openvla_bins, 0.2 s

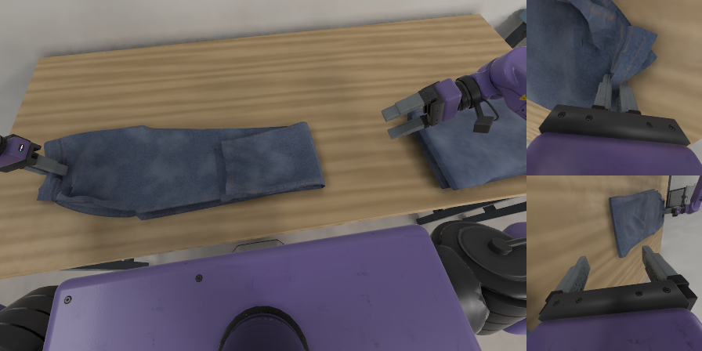R 311 -124 521, -80 35 48, -58 -25 -78, 94. L -561 -13 587, 25 35 90, -96 23 17, 15. Base. Head -9 66. Camera 1347, 0 -41 -91

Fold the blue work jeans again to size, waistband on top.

128 128 128 128 128 128 255 128 128 128 128 129 128 20 128 128 128 128 128
